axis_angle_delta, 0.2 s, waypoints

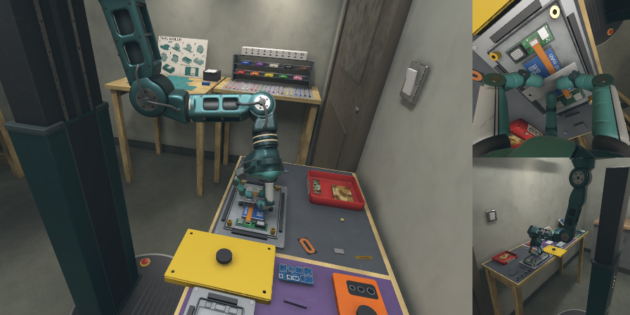R 422 -9 881, -7 0 -100, -50 87 3, 24, tips 0 -23 136, 15 8 134, -18 10 136. Base. Camera 456 -562 1305, -15 87 -48, 98 20 6

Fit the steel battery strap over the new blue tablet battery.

position: 0.0 0.3 -0.9; rotation: 0.54 -0.83 0.13 0.4; gripper: 0.9; thumb: 0.0 0.2 -0.2; index: 0.1 0.0 0.1; middle: 0.4 -0.2 -0.2
base: 0.0 0.0 0.0
